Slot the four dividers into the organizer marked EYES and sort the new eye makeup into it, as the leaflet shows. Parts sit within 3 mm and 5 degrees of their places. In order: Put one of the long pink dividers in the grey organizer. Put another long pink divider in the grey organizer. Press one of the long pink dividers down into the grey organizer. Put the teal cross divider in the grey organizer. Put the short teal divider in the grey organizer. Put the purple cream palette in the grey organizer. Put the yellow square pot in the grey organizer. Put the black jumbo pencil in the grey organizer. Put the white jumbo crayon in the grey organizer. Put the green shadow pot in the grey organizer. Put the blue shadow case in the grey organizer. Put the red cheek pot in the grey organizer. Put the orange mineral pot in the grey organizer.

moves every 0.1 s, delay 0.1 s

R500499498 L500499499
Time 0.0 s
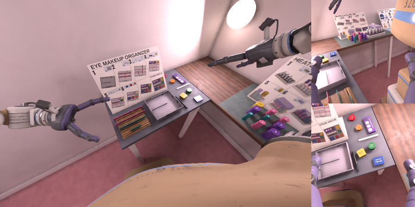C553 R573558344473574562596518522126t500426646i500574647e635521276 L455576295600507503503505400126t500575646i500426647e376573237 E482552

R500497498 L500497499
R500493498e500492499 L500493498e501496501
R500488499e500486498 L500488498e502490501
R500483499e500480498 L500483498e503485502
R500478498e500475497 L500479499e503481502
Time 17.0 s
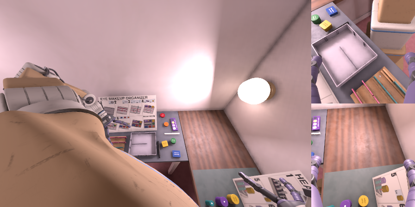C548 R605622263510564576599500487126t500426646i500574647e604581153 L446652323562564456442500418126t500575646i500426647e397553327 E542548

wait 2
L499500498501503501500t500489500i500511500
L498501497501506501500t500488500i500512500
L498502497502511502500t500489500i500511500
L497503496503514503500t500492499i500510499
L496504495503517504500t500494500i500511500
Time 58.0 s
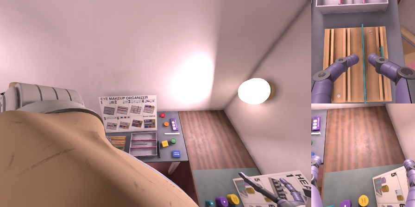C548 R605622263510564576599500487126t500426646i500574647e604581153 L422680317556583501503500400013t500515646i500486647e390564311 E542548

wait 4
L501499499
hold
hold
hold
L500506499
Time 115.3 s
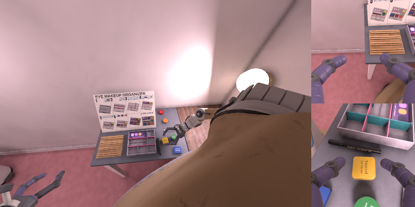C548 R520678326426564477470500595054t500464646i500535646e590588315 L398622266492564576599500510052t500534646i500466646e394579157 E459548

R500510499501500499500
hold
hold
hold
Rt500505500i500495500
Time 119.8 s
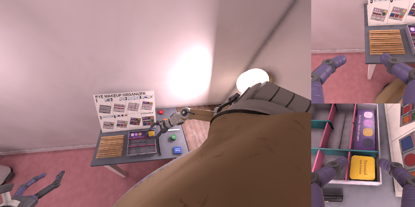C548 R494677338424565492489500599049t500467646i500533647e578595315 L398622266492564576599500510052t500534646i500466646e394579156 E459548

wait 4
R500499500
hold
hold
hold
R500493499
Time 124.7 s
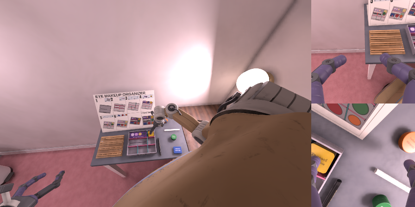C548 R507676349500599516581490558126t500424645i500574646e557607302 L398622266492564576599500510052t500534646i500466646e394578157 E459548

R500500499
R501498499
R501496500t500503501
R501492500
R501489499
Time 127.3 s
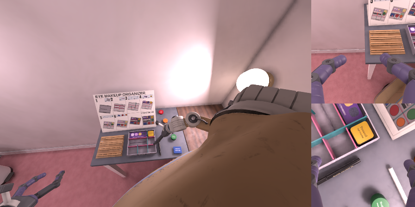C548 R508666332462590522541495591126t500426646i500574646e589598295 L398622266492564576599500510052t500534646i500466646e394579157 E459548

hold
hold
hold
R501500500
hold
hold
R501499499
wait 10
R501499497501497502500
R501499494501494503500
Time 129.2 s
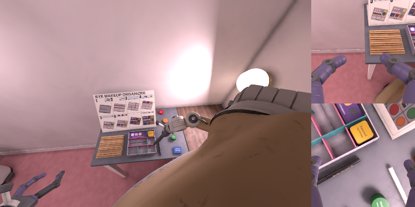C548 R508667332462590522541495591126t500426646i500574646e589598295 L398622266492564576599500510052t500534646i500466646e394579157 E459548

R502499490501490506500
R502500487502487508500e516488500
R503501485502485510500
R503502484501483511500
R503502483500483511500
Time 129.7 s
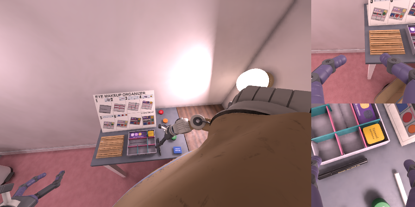C548 R508667326449585516524496597126t500426646i500574646e596594294 L398622266492564576599500510052t500534646i500466646e394579157 E459548

R503503484499483511500
R503504484499484510500
R502503486499486509500
R502502489498489507500
R502501493499492505500
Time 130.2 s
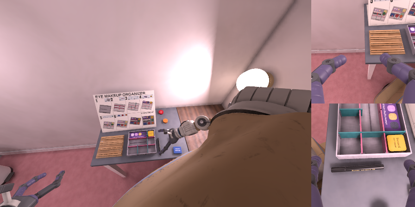C548 R509669318433574499497499600126t500426646i500574646e599590296 L398622266492564576599500510052t500534646i500466646e394579157 E459548

R501501496499496503500
hold
hold
R501498500
R501500500
R501508500
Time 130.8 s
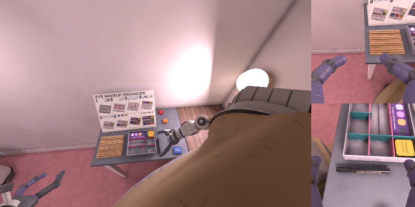C548 R509670316430571493490500599126t500426646i500574646e599590298 L398622266492564576599500510052t500534646i500466646e394579157 E459548

R501516500
R501519500
R501519499
R501517499
R501514499
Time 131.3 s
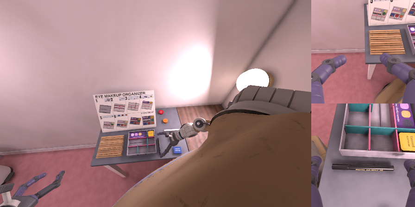C548 R509677316429570492490500599126t500426646i500574646e595593297 L398622266492564576599500510052t500534646i500466646e394579157 E459548

R501513499
R501511500
R500506500
R501502499
hold
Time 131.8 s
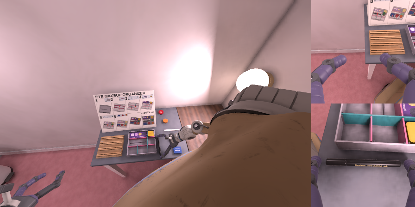C548 R509684316429570492490500599126t500426646i500574646e591596297 L398622266492564576599500510052t500534646i500466646e394579157 E459548

Rt500505500i500494500
Rt500511500
Ri500495500
Rt500503499i500495500
Rt500497500i500496501
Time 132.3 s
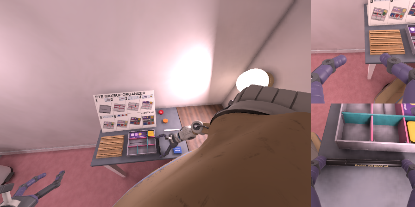C548 R509684316430571493490500599118t500435646i500569646e591596297 L398622266492564576599500510052t500534646i500466646e394579157 E459548

Rt500501502i500490503
Rt500507503i500487503
Ri500490502
R501498500500499500500t500510502i500490502
R501496501500497500500
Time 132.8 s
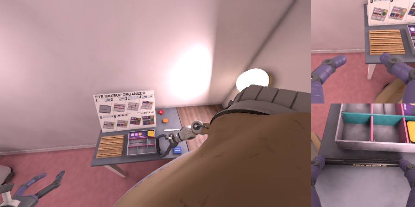C548 R509684316430571492489500599116t500432647i500565647e591596297 L398622266492564576599500510052t500534646i500466646e394579157 E459548

R502493502500495500500i500489502
R504494503500491500500t500508501i500488502
R505497505500487500500
R507499507500484500500
R508499508500482500500
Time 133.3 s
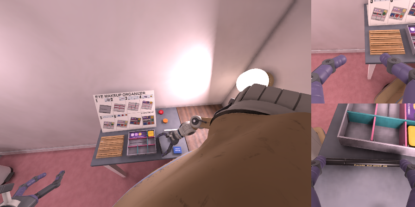C548 R511683318432571482475500597115t500434647i500565647e590595303 L398622266492564576599500510052t500534646i500466646e394579157 E459548

R509499508500481500500
R508498507500481499500
R507498506500484499500
R506499505500487500500
R504502503500491500500
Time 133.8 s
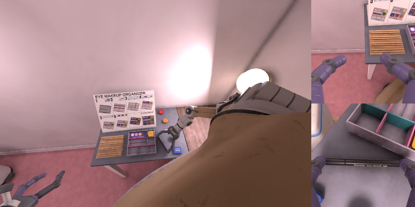C548 R515683321440571463447500585115t500434647i500565647e581592317 L398622266492564576599500510052t500534646i500466646e394579156 E459548

R502504501500495499500t500506502i500491502
R501503499t500502501i500497501
R500501499500499500500t500499500i500501500
Rt500497500i500503500
Rt500495500i500505500
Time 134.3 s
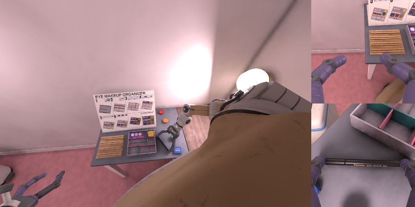C548 R516684322443571459441500581119t500431647i500567647e575592322 L398622266492564576599500510052t500534646i500466646e394579156 E459548

Rt500494500i500507500
hold
hold
R501498499
R501493499
R501488499
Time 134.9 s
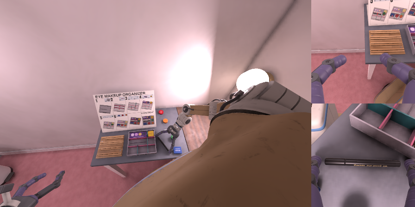C548 R516684322443571459441500581126t500425646i500574647e575592321 L398622266492564576599500510052t500534646i500466646e394579156 E459548

R501483499
R500480499
R500481499
R500485499
R501491499
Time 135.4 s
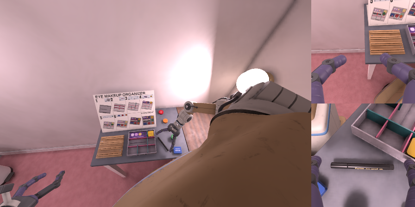C548 R516677322443571459441500581126t500425646i500574647e582589321 L398622266492564576599500510052t500534646i500466646e394579156 E459548

hold
hold
hold
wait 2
R499498499
hold
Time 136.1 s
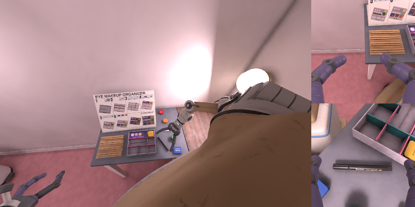C548 R516675322443571459441500581126t500425646i500574647e583588321 L398622266492564576599500510052t500534646i500466646e394579156 E459548

hold
hold
R501494499500503500500
R501490498500506500500t500506500i500494500
R502489496500510500500t500512500i500488500
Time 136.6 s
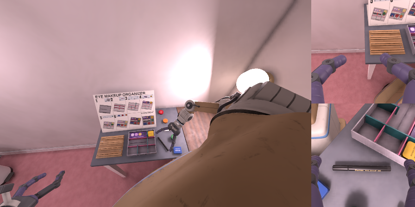C548 R516673322442571460443500582126t500426646i500574647e584588320 L398622266492564576599500510052t500534646i500466646e394579156 E459548

R502491496500514501500
R502493496499517502500t500509499i500490499
R502494496499519502500t500506499i500490499
R501495495500519502500t500506500i500489500
R502495495500519501500t500506500i500488500
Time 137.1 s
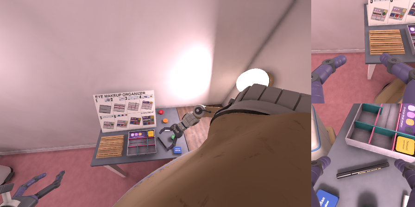C548 R516670321432570477468500595099t500441646i500557647e596586311 L398622266492564576599500510052t500534646i500466646e394579157 E459548

R502496496500519501500t500507500i500488498
R502496496500520502500t500507500i500488495
R501496495501520502500t500507500i500488489
R501497495501520502500t500507500i500487486
R501498495501520501500t500508497i500489489
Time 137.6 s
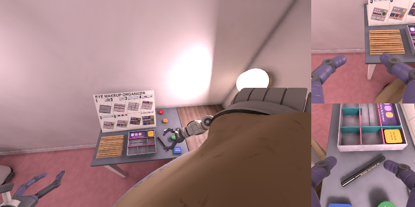C548 R516668320427568501502500600070t500451646i500537639e604586295 L398622266492564576599500510052t500534646i500466646e394579157 E459548

R501498495500519501500t500508493i500490494e503503466
R501498496500519501500t500509490i500490498e500503465
R501499496501519502500t500512486i500494499e496505462
R501500495501520501500t500511490i500494499e493506459
R501501495501520501500t500508494i500495500
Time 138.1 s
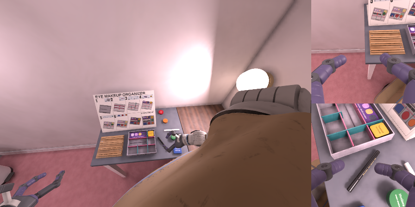C548 R517668319431567529539500592037t500469632i500523631e604589273 L398622267492564576599500510052t500534646i500466646e394579157 E459548

R501501495501520501500t500505498i500496500
R501501496502520501500t500505500
R501501496501520501500t500505500
R501501496501519501500i500499500
R501502496501518501500t500504499i500496498
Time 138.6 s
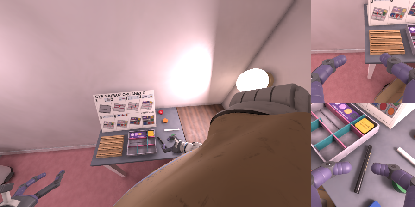C548 R518668318444565551568500573026t500477630i500519631e594591253 L398622267492564576599500510052t500534646i500466646e394579157 E459548

R501502497501516500500t500500499i500499500
R500501498501512500500t500502499i500497498
R500500499501508500500t500502501i500502501
R501499499500505500500t500502500i500499499
R501499499500502500500t500502501i500502501
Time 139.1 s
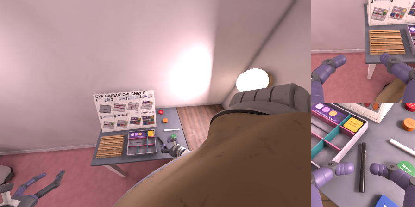C548 R518669317455564562580500559021t500479630i500517630e586592245 L398622267492564576599500510052t500534646i500466646e394579157 E459548

hold
Ri500502501
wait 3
R501499501
R502500502
hold
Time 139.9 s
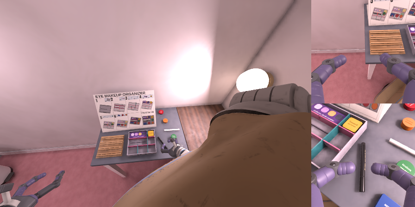C548 R518669317455564562581500559022t500481630i500519630e585592244 L398622267492564576599500510052t500534646i500466646e394579157 E459548

hold
hold
R501507500
R500517499
R500525499
R500527499
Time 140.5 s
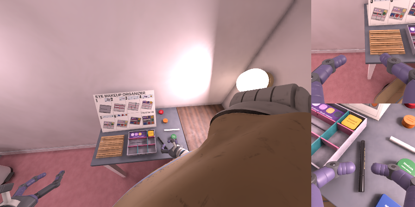C548 R518674317455564562581499559022t500481630i500519630e583595246 L398622267492564576599500510052t500534646i500466646e394579157 E459548

R501526500500499501500
R501523500
R501517500
R500512499
R501506499
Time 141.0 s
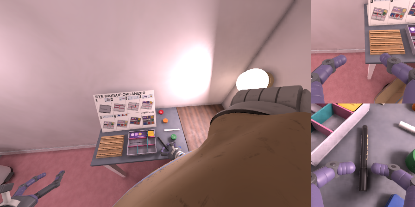C548 R518685317454564562580500560022t500481630i500519630e579599250 L398622267492564576599500510052t500534646i500466646e394579157 E459548

hold
R502501500
Rt500505500i500495500
hold
hold
Rt500503500i500495500
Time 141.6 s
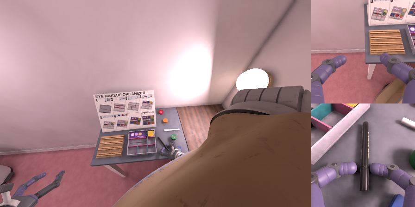C548 R518687317454564562580500560014t500485629i500516630e578599251 L398622267492564576599500510052t500534646i500466646e394579157 E459548

hold
Rt500502501i500496501
Rt500503501i500498501
Rt500502498i500495497
Rt500506496i500488493
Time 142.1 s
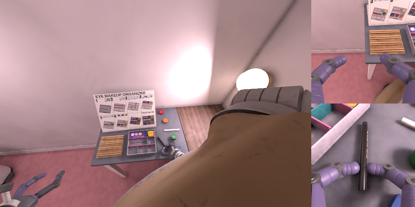C548 R518687317454564562580500560009t500487630i500512631e579599250 L398622267492564576599500510052t500534646i500466646e394579157 E459548

Rt500509493i500483488
R502499499i500485491
R502491499t500510495i500484491
R501481500t500508496i500486492
R501472500500500500500t500505498i500490495
